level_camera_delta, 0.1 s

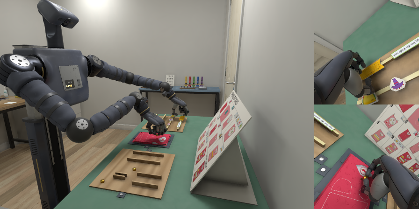R -6 390 877, 0 100 0, 97 0 -24, 2, tips 17 34 107, 19 58 108, 7 44 67, -10 41 60, -21 40 55. L 150 384 1183, 2 100 -1, -97 2 25, 19, tips 17 -24 106, 17 -71 107, 6 -43 74, -10 -41 66, -22 -39 60. Camera 412, 0 24 97, 100 2 0

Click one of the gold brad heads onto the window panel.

R499502501500500500498t501504498i501496498m500500500r500500500l501499500 L500500500t500500500i500500500m500500500l500500500
